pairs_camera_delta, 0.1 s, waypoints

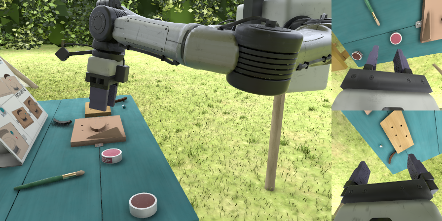R -225 -234 1101, -1 99 16, -99 -4 15, 94. L -146 -19 637, -17 95 26, 19 -22 96, 40. Base. Camera 330, -1 -96 -29

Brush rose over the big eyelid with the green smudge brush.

R: position x=+0 y=+0 z=+0 | L: position x=-45 y=+41 z=-18 rotation rx=-0.3 ry=-18.3 rz=+0.1
